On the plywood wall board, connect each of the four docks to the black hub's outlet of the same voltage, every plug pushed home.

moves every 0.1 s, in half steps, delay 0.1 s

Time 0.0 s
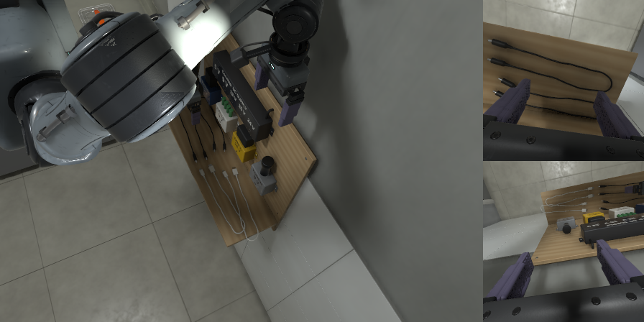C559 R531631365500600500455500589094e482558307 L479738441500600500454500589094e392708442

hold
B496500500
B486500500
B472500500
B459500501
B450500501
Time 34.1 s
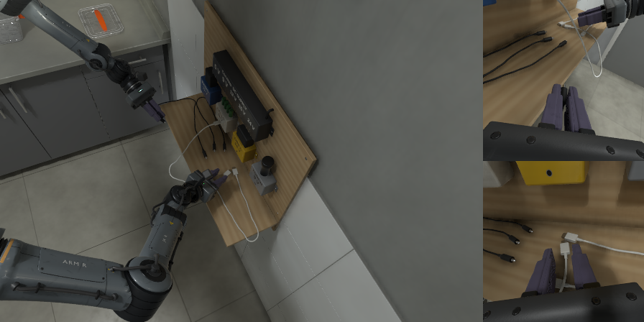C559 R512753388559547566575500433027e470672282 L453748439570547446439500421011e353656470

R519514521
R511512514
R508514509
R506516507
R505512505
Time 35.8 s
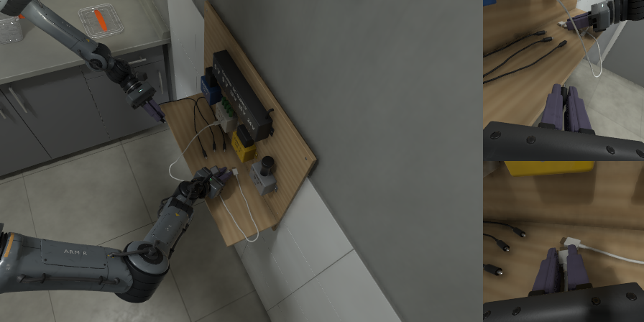C559 R515758392559547565574500433016e468675288 L453748439570547446439500421010e353656470

R492480490
R487460486
R485444489502502500500
R482430494502506500500
R478418494500508500500e524460468
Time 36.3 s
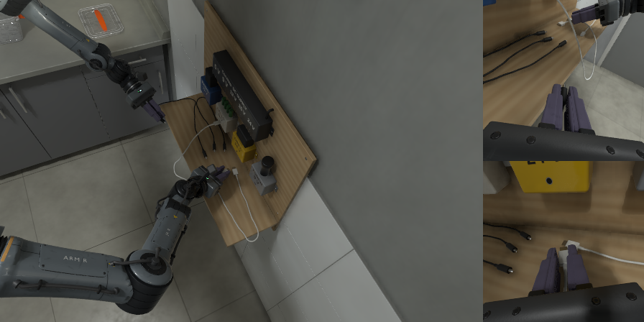C559 R513750390560547565574500432016e471671282 L453748439570547446439500421010e353656470

R478406494500508500500
R480404494500506500500
R476408501500508500500
R472414512500510500500
R469416527502510498500
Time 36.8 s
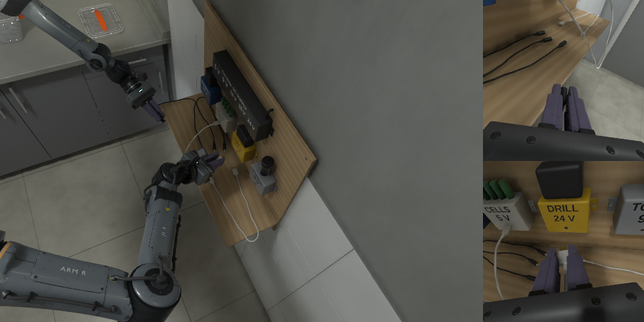C559 R506725388564547560568500427016e476661274 L453748439570547446439500421010e353656471

R464422541502512498500
R461426549502514498500
R460426554503514497500
R460428554503512495500
R463432555501512496500
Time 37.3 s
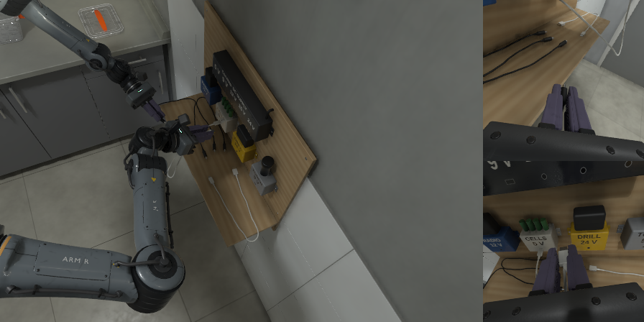C559 R497703399572545553560500420016e477660284 L453748439570547446439500421010e353656471

R470440562502514498500
R479450572500512502500
R489462580499510504500
R498472584497510505500
R500478576497508503500
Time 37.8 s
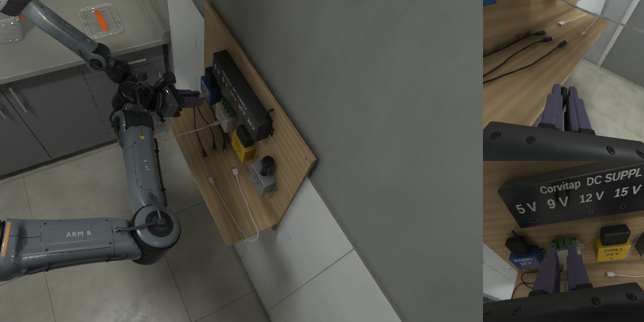C559 R490688418578544545550500413016e472664306 L453748439570547446439500421010e353656471

R500484559498506502500
R500492537500504502500
hold
R500500502
hold
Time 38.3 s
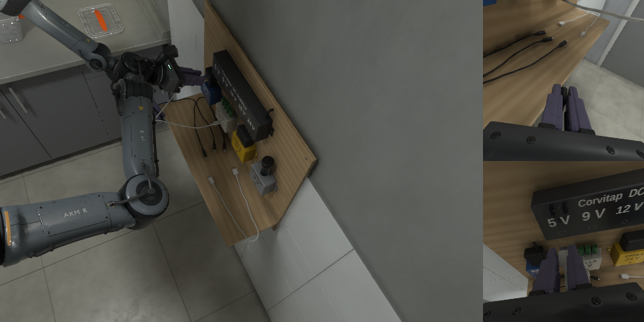C559 R490685431579547540545500411016e465664321 L453748439570547446439500421010e353656471

hold
hold
hold
hold
hold
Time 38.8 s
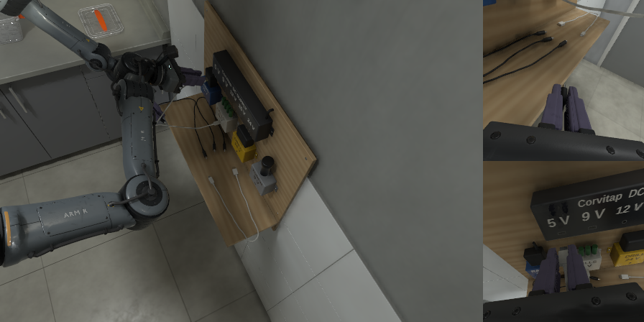C559 R490685431579547540545500411016e465664321 L453748439570547446439500421010e353656471

hold
hold
hold
hold
hold
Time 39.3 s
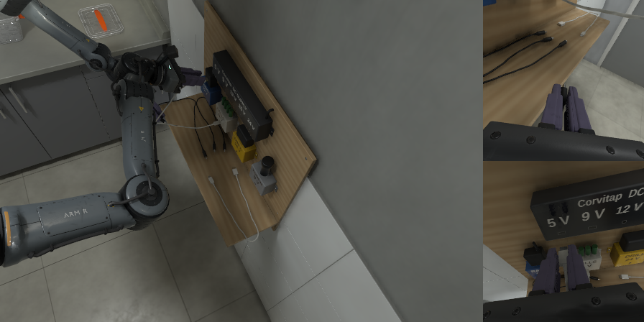C559 R490685431579547540545500411016e465664321 L453748439570547446439500421010e353656471

hold
hold
hold
hold
R502500502
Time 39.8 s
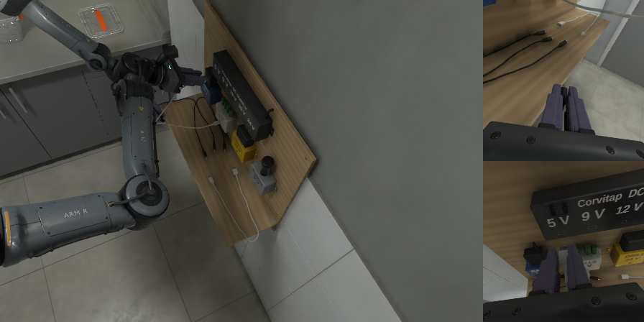C559 R490685431579547540545500411016e465664321 L453748439570547446439500421010e353656471

R510500506503500495500
R519500510506500489500
R525500511505500487500
R525500511506500489500
hold
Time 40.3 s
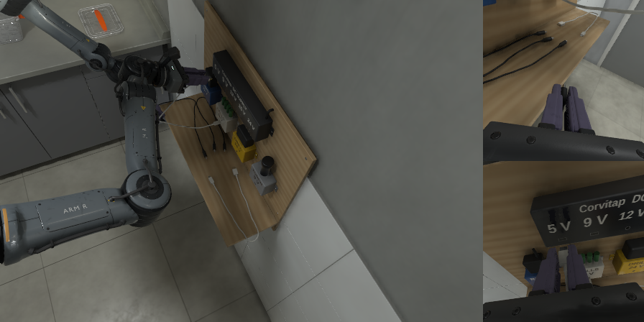C559 R494685433582540541545500411016e467659322 L453748439570547446439500421010e353656471

R502500502502498498500
hold
hold
R505498503
R511500506500502500500
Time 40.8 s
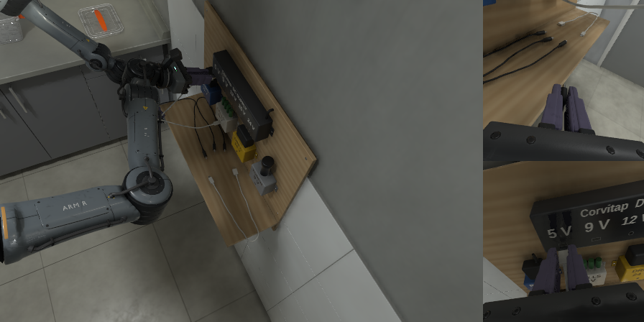C559 R495685434583537543546500411016e468657322 L453748439570547446439500421010e353656471

R514500507
R514500507
R514496509
R519494510
R523492511
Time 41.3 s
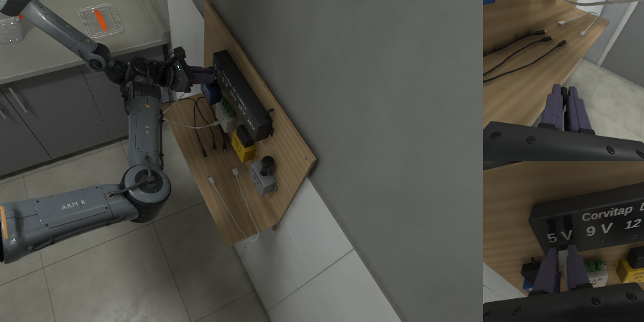C559 R497685435583537542545500411016e467658323 L453748439570547446439500421010e353656470

R527492513
hold
hold
hold
hold
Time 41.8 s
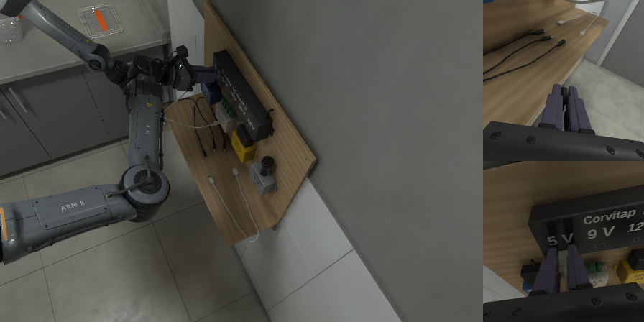C559 R498685436582539542545499411016e467658324 L452748438570547446439500421010e353656470

hold
hold
R514494507
R507494505
R502496500
R498498498
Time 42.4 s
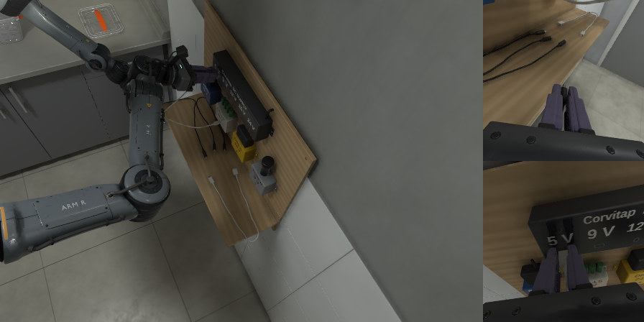C559 R498685436583538542545499411016e467658324 L453748439570547446439500421010e353656471

R495498497
hold
hold
R496498499500500500512
hold
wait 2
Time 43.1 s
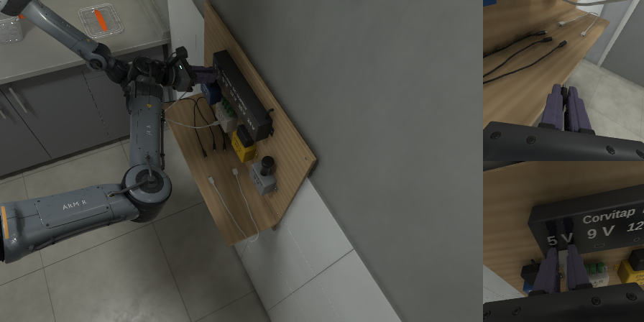C559 R498685436583537542546500411016e467658323 L453748439570547446439500421010e353656471

hold
hold
R498498498
R486484493
R474470485
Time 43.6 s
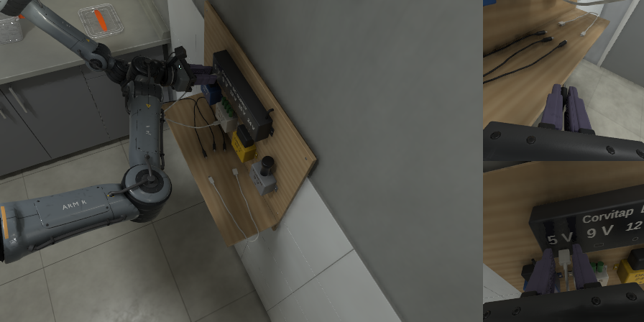C559 R497684435583537542545500411028e468657323 L453748439570547446439500421010e353656470

R463454479
R462448473
R474456454
R491472430
R512492412
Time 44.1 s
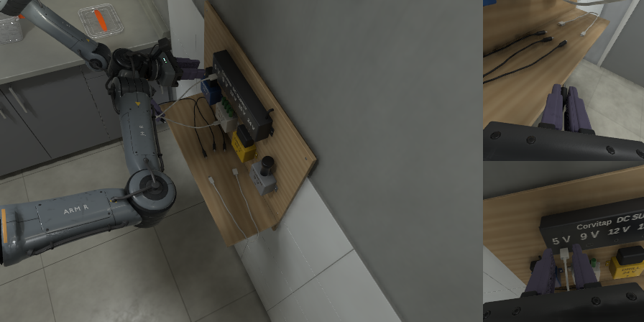C559 R489673428583537543546500411028e471656318 L453748439570547446439500421010e353656471

R524506403
R530512400
R530518402
R531532405498500502500
R530544412
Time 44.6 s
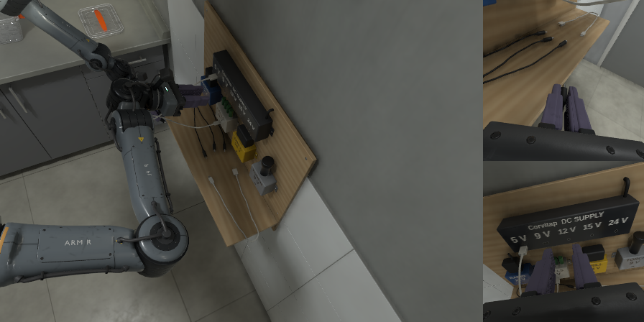C559 R494674402583537543546500411028e479655293 L453748439570547446439500421010e353656471

R527556416498502502500
R528562420498502502500
R526566423497500505500e507462437
R526566421e503460446
R524568421498500502500e504452462
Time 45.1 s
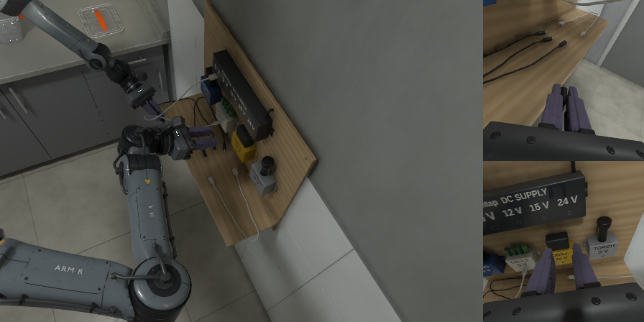C559 R503691377582540542545500411028e482644269 L453748439570547446439500421010e353656470

R528566420498500502500e506446472
R528564420498500502500e500462473
R526566421498500502500e490498463
R524570423497500505500e483534448
R527570425e469550433
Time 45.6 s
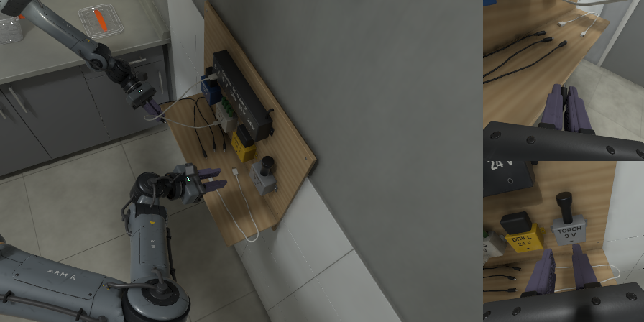C559 R509707357581542542546500411028e482637262 L453748439570547446439500421010e353656470

R528572431498500502500e464556436
R529578434e464552446
R532582440498500502500e472540467
R533582446e482530483
R534582450498500502500e481534488
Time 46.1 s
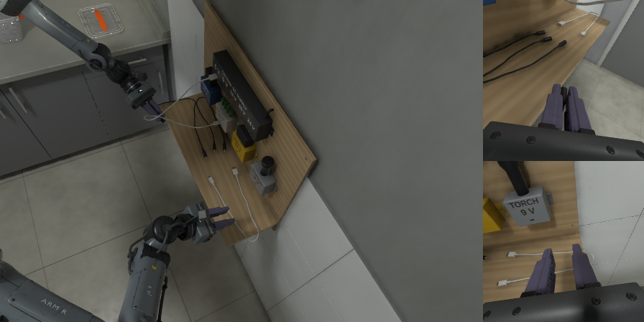C559 R517728338579545541546500411028e473650247 L453748439570547446439500421010e353656470

R528580451
R522564458498500502500
R516546472
R511524485
hold
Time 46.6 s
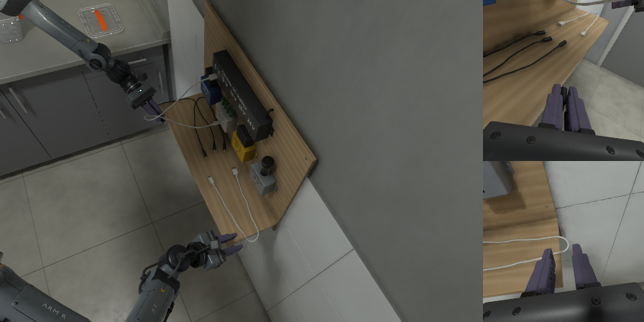C559 R524747326579547540546500411028e470657246 L453748439570547446439500421010e353656471

hold
hold
R521506510500502500485
R539514520
R549518526
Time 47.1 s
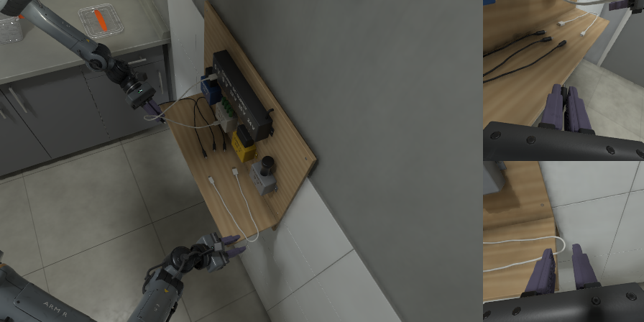C559 R528749327579547540545500411028e470658247 L453748439570547446439500421010e353656471

R548518524
R539518520
R530518514
R518518508
R511518506
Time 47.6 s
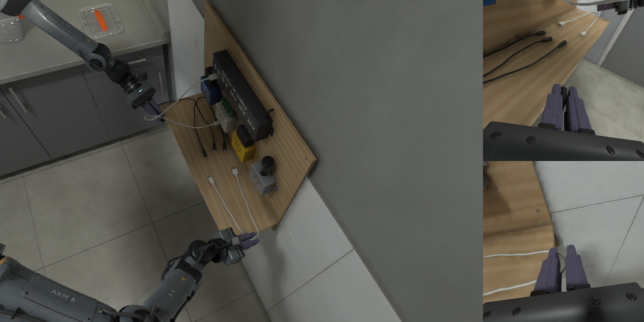C559 R539754332579547540545500411013e472662256 L453748439570547446439500421010e353656471

R507518505
R507518503
R504510501
hold
R500500500
